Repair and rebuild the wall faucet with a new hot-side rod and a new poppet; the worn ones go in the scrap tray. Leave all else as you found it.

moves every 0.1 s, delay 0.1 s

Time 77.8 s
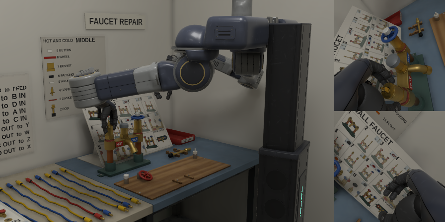C512 R495572678500600500416500554030t515524624i524569626m506569625r490540566l479539560e589550676 L443594623500600500461500408036t515479624i524428625m506428626r490460566l479461559e446541523

L501499499500548500500
L501499499500542501500
L501499499500524501500
hold
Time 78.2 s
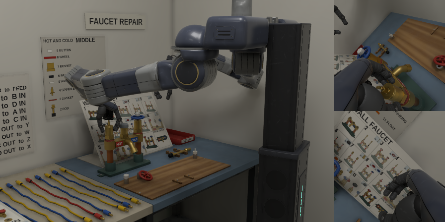C512 R495572679500600500416500554030t515524624i524569626m506569625r490540566l479539560e589550676 L443594623500600500414500449036t515479624i524428625m506428626r490460566l479461559e451542542

hold
hold
L500499498500500500500
Lt500498500i500502500m500503500
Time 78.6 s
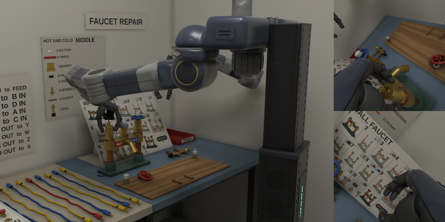C512 R495572678500600500416500554030t515524624i524569626m506569625r490540566l479539560e589550676 L443594623500600500413500451036t515479624i524428625m506428626r490460566l479461559e452541545

Lt500495500i500505500m500506500
L501499499500499500500t500495500i500505500
Lt500495500i500505500m500506500
L500500498501501500500t500500499i500506500m500501499
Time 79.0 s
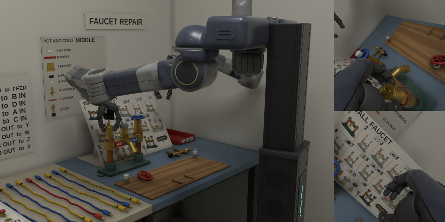C512 R495572678500600500416500554030t515524624i524569626m506569625r490540566l479539560e590550676 L443594623500600500413500451027t515475625i524433626m506433626r490460566l479461559e452541545

Lt500496499i499502499m500503498
L500500498500500500500t501490497i499504498m500506497r500499498l500500498
L500499498t501485497i499506498m500508498r500500497
L500498498500499501500t501489498i499505499m500506498r500500497l501500497
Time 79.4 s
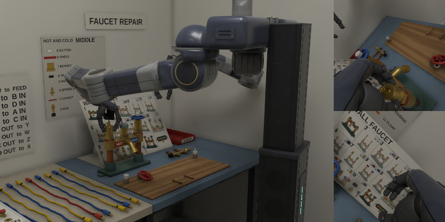C512 R495572678500600500416500554030t515524624i524569626m506569625r490540566l479539560e590550676 L443594623501600500413501452025t515474624i524433625m506434625r490460565l479461558e452541545

L500498498500486501500r500500497
L500498498500467500500i499506499r500500497l501499498
L500498497501456500500t501488497i499507498m499507497r500500497l500500498e487507451
L500498497501453500500t501487496i499508498m499508497r500500497l500500498
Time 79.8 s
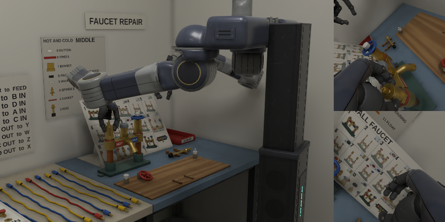C512 R495572678500600500416500554030t515524624i524569626m506569625r490540566l479539560e589550676 L443594623500600500439500421025t515473624i524433626m506433625r490460561l479460555e448544531

L500498498501454500500t501486496m500509497l500500498
L500497499501458500500i499509498r500499497l500499498
L500497499501461500500m500509497l500499498e495481486
L501498499500462500500e497486493
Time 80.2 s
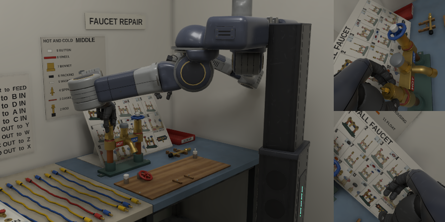C512 R495572678500600500416500554030t515524624i524569626m506569625r490540566l479539560e589551676 L443594623500600500498500400024t515473624i524433626m507434626r490459557l479460552e446540519

L501498498500461500500r499499499l500499499e502509502
L501497499500460500500e506527508
L500497499501457500500e510533519
L500497498500451500500r500498499
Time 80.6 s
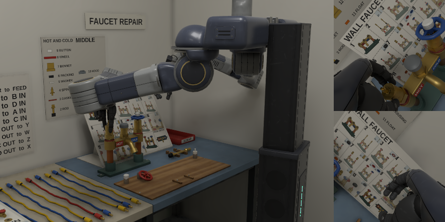C512 R495572679500600500416500554030t515524624i524569626m506569625r490540566l479539560e589550676 L443594623500600500547500412024t515473624i524434626m506434626r490459557l478459551e447545520

L500497498500446500500
L500497499500445501500
L501497499499456501500e510492544
L501495499499477500500
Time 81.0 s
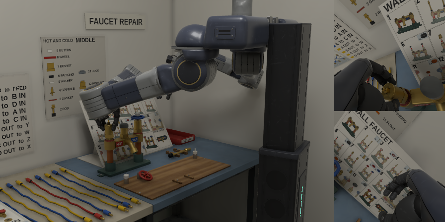C512 R495572678500600500416500554030t515524624i524569626m506569625r490540566l479539560e590550676 L443593623500600501595500470024t515473624i524434626m506434626r490457556l478459551e451551535

L500493498
hold
hold
L501499499
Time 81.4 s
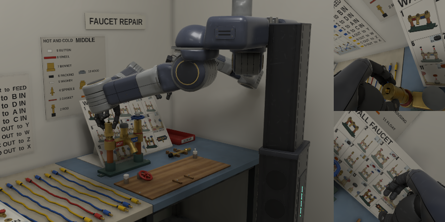C512 R495572678500600500416500554030t515524624i524569626m506569625r490540566l479539560e589550676 L443591623500600500598500482024t515473624i524434626m506434626r490457556l478459551e452548541

hold
hold
hold
hold
L501487498
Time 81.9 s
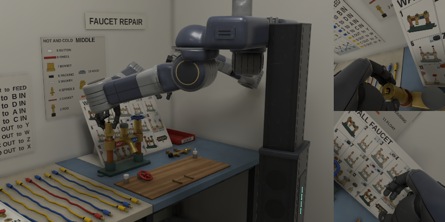C512 R495572679500600500416500554030t515524624i524569626m506569625r490540566l479539560e590550676 L443591623500600500598500482024t515473624i524434626m506434626r490457556l478459551e452548541

L501475498
L501470499e497484503
L501471499e497483503
L501472498
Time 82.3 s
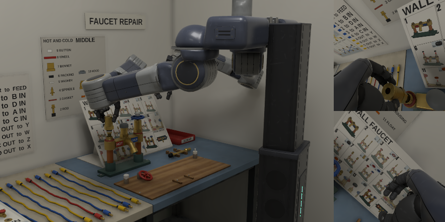C512 R495572678500600500416500554030t515524624i524569626m506569625r490540566l479539560e589551676 L443582623500600500598500482024t515473624i524434626m506434626r490457556l478459551e451542542

L502474496
L510481486500501500500
L520491474500502500500
L527502464500503500500e494504479
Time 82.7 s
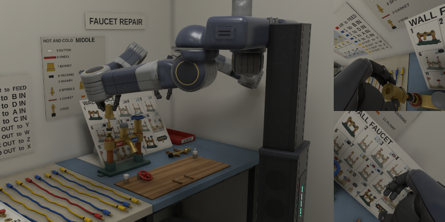C512 R495572679500600500416500554030t515524624i524569626m506569625r490540566l479539560e589551676 L445573621500600500598500481024t515473624i524434626m506434626r490457556l478459551e450540542

L530510461500504500500e492496474
L528519464500504500500e492491474
L524526469500503500500e495497479
L521533472499503499500e498512480
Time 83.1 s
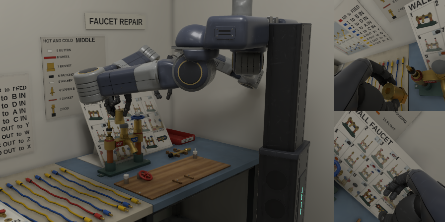C512 R495572678500600500416500554030t515524624i524569626m506569625r490540566l479539560e590551676 L458578604499600501597501475024t515473624i524434626m506434626r490457556l478459551e446539529

L520537474499504499500e501519482
L520538475500504500500e502520482
L521539474500504500500e503520482
L521539474500504499500e504519482
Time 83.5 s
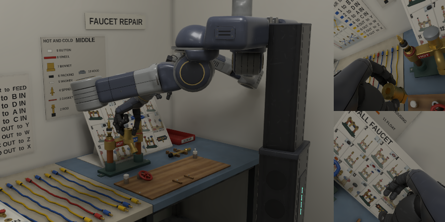C512 R495572678500600500416500554030t515524624i524569626m506569625r490540566l479539560e589550676 L466593595499600500596501471024t515473624i524434626m506434626r490457556l478459551e447545523

L520539475500504499500e505518483
L518539476500504500500e505516485
L516538479500504500500
L511537485500503500500e508518488
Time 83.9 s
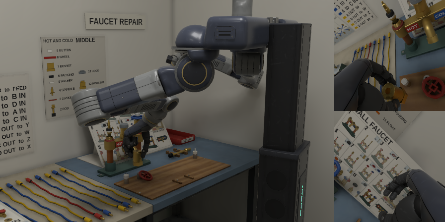C512 R495572678500600500416500554030t515524624i524569626m506569625r490540566l479539560e589551676 L475612583500600500593500464024t515473624i524434626m506434626r490457556l478459551e450555514

L506535492500502500500
L503527497
L501517499500501500500
L500510499
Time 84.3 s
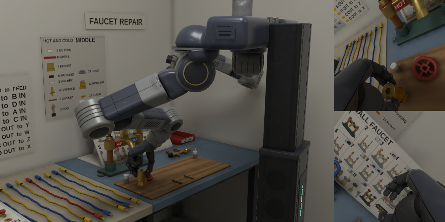C512 R495572678500600500416500554030t515524624i524569626m506569625r490540566l479539560e589550676 L478625581500600500592500462024t515473624i524434626m506434626r490457556l478459551e452560512

L500507499
hold
hold
hold
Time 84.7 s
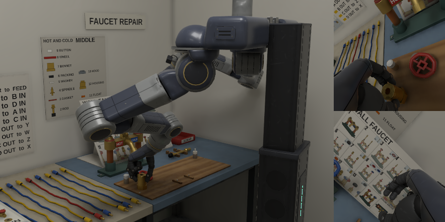C512 R495572678500600500416500554030t515524624i524569626m506569625r490540566l479539560e589550676 L478628581500600500592500461024t515473624i524434625m506434625r490457556l478459551e453561512

L501500499500499500500t502489497i498506498m500505498
Lt501496499i499502499m500502499
Lt500501500i500499500m500499500
Lt500502500i501498500m500498500
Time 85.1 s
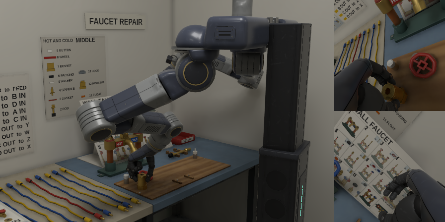C512 R495572678500600500416500554030t515524624i524569626m506569625r490540566l479539560e589551676 L478629581500600500592500462027t515475624i524433625m506433625r490457556l478459551e453562512

L500498499500501500500t500503500i500497500m500497500
L500494499t500504500i500496500m500496500
L500482499t500504500i500495500m500494500r500502504l500500503e496492500
L500470499i500496500m500496500r500501503l500501503e494487501
L498464503r500502507l501502506
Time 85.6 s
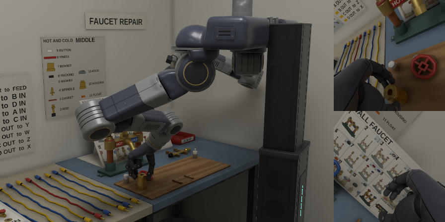C512 R495572678500600500416500554030t515524624i524569626m506569625r490540566l479539560e589550676 L477623581500600500592500461036t515479624i524428625m506427625r490458558l478459553e451558512

L494463508r500500504
L488463515r500500504l500500503
L482463522r500500502l500500502e493482512
L478464526r500500502e493478515
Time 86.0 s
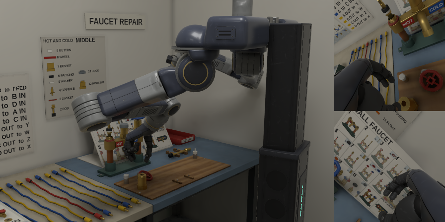C512 R495572678500600500416500554030t515524624i524569626m506569625r490540566l479539560e589550676 L475609584500600500592500461038t515480624i524426625m506427625r490459563l479461558e450555514

L478463528
L478463528r500501501l500500501
L478464527r500501501
L478467526e497480515
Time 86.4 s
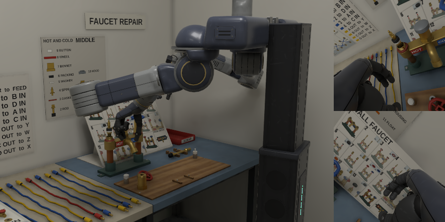C512 R495572678500600500416500554030t515524624i524569626m506569625r490540566l479539560e589550676 L463591598500600500592500461038t515480624i524426625m506426625r490459565l478461559e447544522

L478470527e498480516
L475476531e500484518
L472482534e502488521
L472492534e503492520
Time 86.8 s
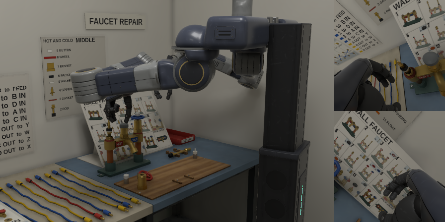C512 R495572678500600500416500554030t515524624i524569626m506569625r490540566l479539560e589550676 L454581609500600500592500461038t515480624i524426625m506426625r490460566l478461560e446538528

L475503531
L484513519
L493522506
L499526499
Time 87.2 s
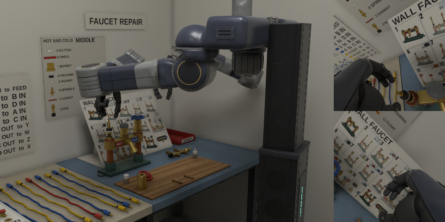C512 R495572679500600500416500554030t515524624i524569626m506569625r490540566l479539560e589550676 L444581623500600499592499461038t515480624i524426625m506426625r490460566l478461560e448537536

L500528497
L501528498e502512499
L500526499e502510499
L501515499
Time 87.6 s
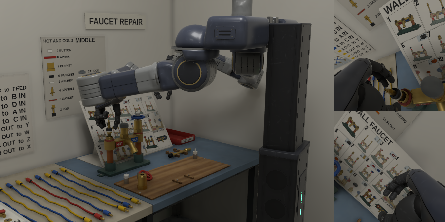C512 R495572678500600500416500554030t515524624i524569626m506569625r490540566l479539560e589550676 L443594623500600500592500461038t515480624i524426625m506426625r490460566l478461560e449544535

L501505498
hold
hold
L500499499500499500500t500497500i499504500m500504500
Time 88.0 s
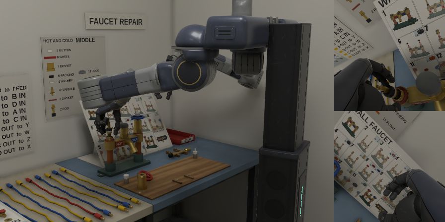C512 R495572678500600500416500554030t515524624i524569626m506569625r490540566l479539560e590550676 L443597623500600500592500461038t515480624i524426625m506426625r490460566l478461560e449545535

L500499499t500496500i499505500m500505500
L500499499500500500500t500496500i500505500m500505500
L500499498500502500500t500496500i500505500m500505500
L500499498500501500500t500497500i500505500m500505500
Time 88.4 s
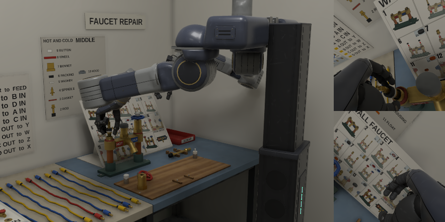C512 R495572678500600500416500554030t515524624i524569626m506569625r490540566l479539560e590550676 L443597623500600500592500461028t515475624i524432625m506432625r490460566l478461560e449545535

L501499498500498500500t500497500i500505500m500505500
L501499499500499500500t500497500i500505500m500505500
L501500499500502500500t500496500i500505500m500505500
L500500499501501500500t500496500i500505500m500505500
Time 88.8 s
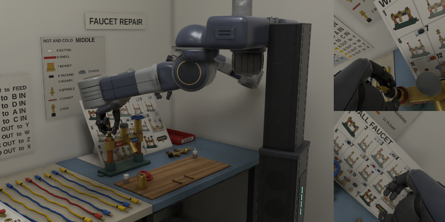C512 R495572678500600500416500554030t515524624i524569626m506569625r490540566l479539560e590550676 L443597623500600500592500461018t515472624i524438626m506439626r490460566l478461560e449545535

L500499498501498500500t500496500i500506500m500505500
L500499498500499500500t500501500i500500499m500506500
L501499499500502500500t500496499i499503499m500502499
L501500499500501500500t501489497i499506498m500504497r500500498l501500498
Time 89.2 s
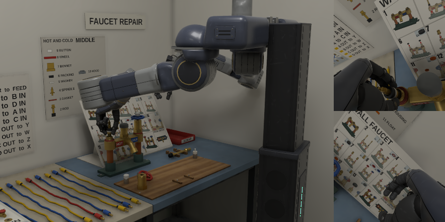C512 R495572678500600500416500554030t515524624i524569626m506569625r490540566l479539560e590550676 L443597623500600500592500461015t515471624i524440625m506443626r490460566l478461560e449545535

L501499498t501486496r500500497
L501493498t501488497i499506498r500500497l501500497
L501488499t500488497i498507498m499506498r500500497
L501491499r500500497l501500498
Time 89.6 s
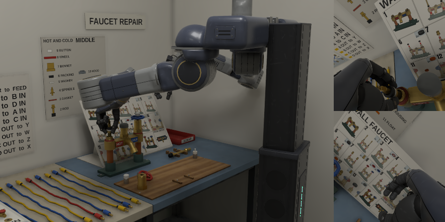C512 R495572678500600500416500554030t515524624i524569626m506569625r490540566l479539560e590550676 L443595623500600500592500461012t516469624i524441626m506442625r490460563l479461557e449545535

Lt501487496i498508497m500507497r500500497l500500498
Lt502486496i499509497r500500497l500500498
L500499498t502484495i499510496m500508496l500500498
R499499495t500502500i500499500 L500497498r500499497l500499498
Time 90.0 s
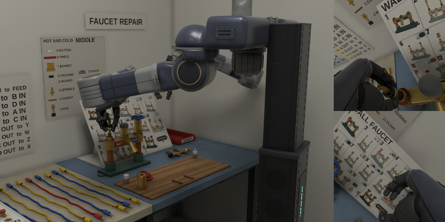C512 R495572678500600500416500554030t515524624i524569626m506569625r490540566l479539560e590550676 L443594623500600500592500461012t515469624i524441626m507443625r490460559l479461554e449544535

R490498480500498500500t500507499i500496499m500497499r500500499l500500499 L501485497l500499498e498491500
R480497463500496500500t500502500i500498500m500498500r499500500l501500500 L501475493t502483495e496485497
R475496455500496500500t500507499i500496499m500497499r500500499l500500499 L501479477
R474496454500496500500t500498500i500501500m500500501r500500501l500500501 L502490459r499499499l500499499
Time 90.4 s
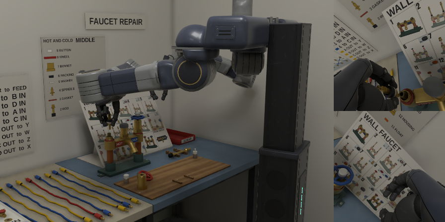C512 R489572668500600499414500551023t515528624i524566625m506567625r490540566l479539559e584549678 L444587621500600500592500461011t515469624i525442625m506443625r490459557l479460552e448540534

R474496454501496500500i500501500e457491504 L503496448
R475497454501496500500m500501500e456489502 L504498444
R474498457500496500500e455492498 L505500444r500498499e500502448
R472500460499496500500r500500499e454494494 L505501445e505502447
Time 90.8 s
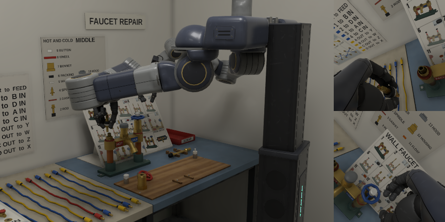C512 R476570646500600500411500545025t515527624i524567625m506567625r490540567l478539560e560545679 L445586596499600501592501461011t515469624i525442625m506443625r490458556l478459551e446541510

R469502464500496500500e455495490 L504500446e509502446
R466504467500496500500e457496487 L504503449e513504447
R462506471500496501500e459497485 L503515459e516508457
R459509475500496501500e462499483 L502525472e515511469
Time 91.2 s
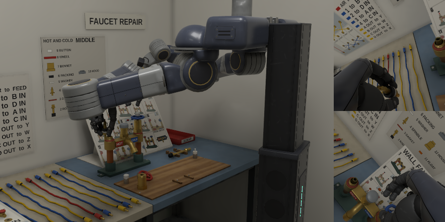C512 R461572632500600500408500540025t515526624i524567625m506567625r490540566l478539560e541543673 L447589575500600501592501461011t515469624i525442625m506443625r490457555l478459551e452544488

R459512478500496500500e465501481 L502518486
R462514481500496501500e470501481
R473519487500496501500
R485524493500496501500
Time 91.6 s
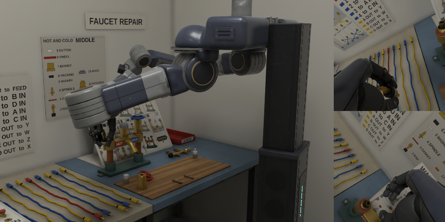C512 R446577624500600500406500535025t515526624i524567625m506567625r490540566l478539560e530543667 L447593571500600500592500461011t515469624i525442625m506443625r490457555l478459551e454545484

R495527498500497501500 L502499500
R500527500500498501500
R502517500 Lt503483495m499507497
R501506500
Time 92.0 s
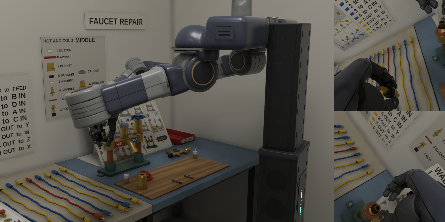C512 R443589623500600500405500531025t515526624i524567625m506567625r490540566l478539560e529549664 L447593571500600500592500461011t515469624i525442625m506443625r490457555l478459551e454545484

hold
hold
hold
hold
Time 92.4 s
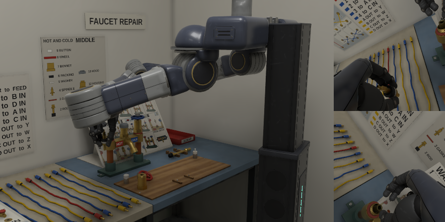C512 R443589622500600500405500531025t515526624i524567625m506567625r490540566l478539560e529550664 L447593571500600500592500461011t516468624i525441625m506443625r490457555l478459551e454545484

R502499501 L502499501
R503499502
L502500501
hold
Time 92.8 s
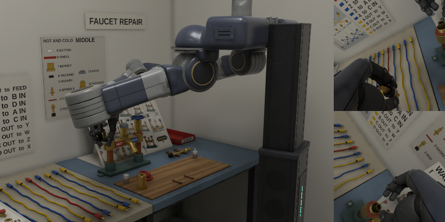C512 R443589623500600500405500531025t515526624i524567625m506567625r490540566l478539560e530550665 L447593572500600500592500461011t516468624i525441625m506443625r490457555l478459551e454545484

L501499500
hold
R501504500
R502512500
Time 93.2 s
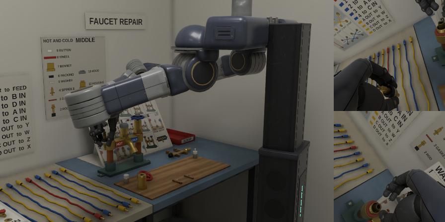C512 R443590623500600500405500531025t515526624i524567625m506567625r490540566l478539560e530550665 L447593572500600500592500461011t516468624i525441625m506443625r490457555l478459551e454546484

R502517501e503506500
R502516501
R501513501
R501510501
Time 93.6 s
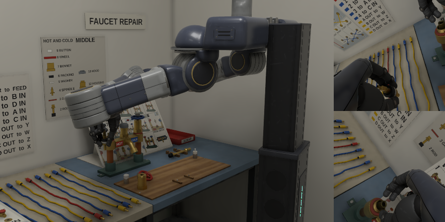C512 R444596623500600500405500531025t515526624i524567625m506567625r490540566l478539560e531552665 L447593572500600500592500461011t516468624i525441625m506443625r490457555l478459551e454546484

R502506500
Lt502483494i497511496m500506497
hold
hold
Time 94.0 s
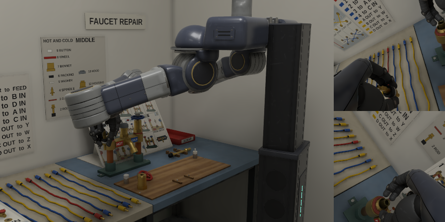C512 R444599623500600500405500531025t515526624i524567625m506567625r490540566l478539560e532554664 L447593572500600500592500461011t516468624i524441625m506443625r490457555l478459551e454546484

R501499500500499500500t500504500i500496500m500496500
hold
Ri500495500m500496500
R501500500500501500500t500503500i500495500m500496500
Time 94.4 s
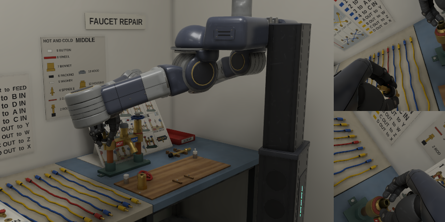C512 R444599623500600500405500530018t515530624i524563625m506563625r490540566l478539560e532554664 L447593572500600500592500461011t516468624i524441625m506443625r490457555l478459551e454546484

Rt500503500i500495500m500496500
R501499500500499500500t500503500i500495500m500496500
R501499500500499500500t500503500i500495500m500496500
R501499500500501500500t500503500i500499500m500496500
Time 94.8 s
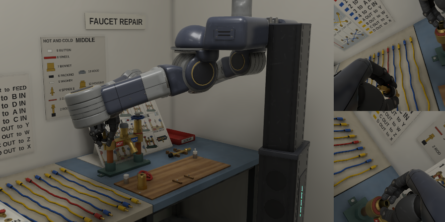C512 R444599624500600500405500530011t515533624i524558626m506559625r490540566l478539560e532554664 L447593572500600500592500461011t516468624i524441625m506443625r490457555l478459551e454546484

Rt500499500m500496500
R502500500500499500500m500496500
Rm500495500
R501497500t500502500i500498500m501500500
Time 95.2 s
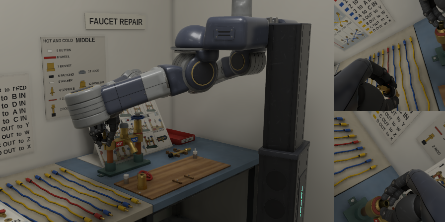C512 R444599624500600500405500530009t515532624i524558626m506554625r490540566l478539560e532554664 L447593572500600500592500461011t516468624i524441625m506443625r490457555l478459551e454546484

R501483499t500507499i499496499m500499499r500500499l501500499
R502469499t501511497i499493497m500497497r500500497l501500497e495484503
R502462500i499494498m499496498e494481503
R501461500500501500500t501507498i499496499m500497499r500500497l501500497e493480502
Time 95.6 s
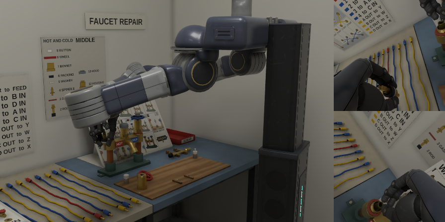C512 R444588624500600500405500530000t516541622i523552624m506551623r490540563l479539558e530549665 L447593572500600500592500461011t516468624i524441625m506443625r490457555l478459551e454546484

R501462499t499496502i500501502m500500502r500500503l500500502e493481501
R501462500t499498502i501499501m500500502e494481501
R501462500t499500502i501498501e494479501
R502463500t500503501e494479500
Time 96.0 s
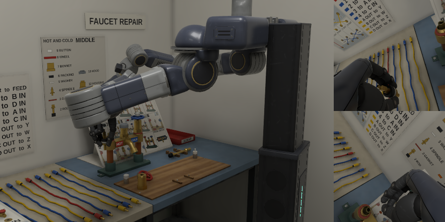C512 R444574624500600500405500531000t515539624i524552625m506551625r490540566l479539559e528542666 L447593572500600500592500461011t516468624i524441625m506443625r490457555l478459551e454546484

R507466500500501501500t500504500
R514471501499504501500t500505499i499497499m500497499r500500499
R531483502499509502500t501507497i499496498m500496498r500500498l500500498
R547494503499513504500t501506498r500500497l501500497e521501514
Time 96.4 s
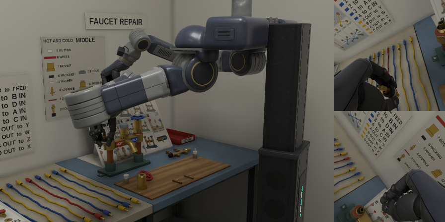C512 R450560624498600499407498537000t515542624i524550626m506550625r490540565l479539559e529535668 L447593572500600500592500461011t516468624i524441625m506443625r490457555l478459551e454546484

R553500505499516505500t500503499i499499499m500498499r500500497
R553501508499517504500t500503499i499498499r500500497l500501498
R548502515499516504500r500501498l500501498e529499514
R543504523499516504500r500501498e540484519
